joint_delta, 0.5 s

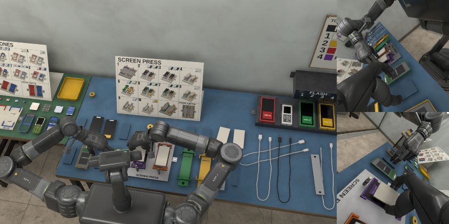R joints 92 27 -79 112 88 -61 -8, 402 53 47, 8 2 -100, -1 100 2, 46, tips 15 15 124, 24 76 125, 6 77 125, -10 42 58, -22 41 53. L joints 79 76 -61 125 117 -72 -43, 346 222 61, 0 -2 -100, -1 100 -2, 61, tips 15 -9 125, 23 -84 125, 6 -85 126, -10 -40 66, -21 -39 59. Torso joints 198. Base. Camera -438 -335 1635, 55 15 -82, 19 -98 -6

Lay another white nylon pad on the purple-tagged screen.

R495501498499496503496485t500507499i500496499m500496499r500500500l500500500 L500500500500500500499499t500500500i500501500m500499500r500500500l500500500 B500500500
